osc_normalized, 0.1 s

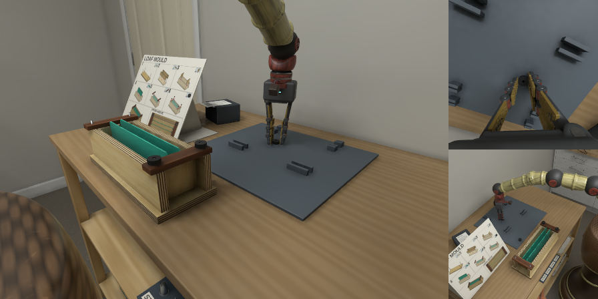R 809 254 31, 0 0 -100, -46 89 0, 24. Base. Camera 183 -218 325, 59 70 -40, 76 -65 -1

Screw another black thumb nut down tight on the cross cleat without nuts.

[0.001, 0.001, 0.055, -0.003, 0.003, 0.000, 0.99, 0.000, 0.000, 0.000]
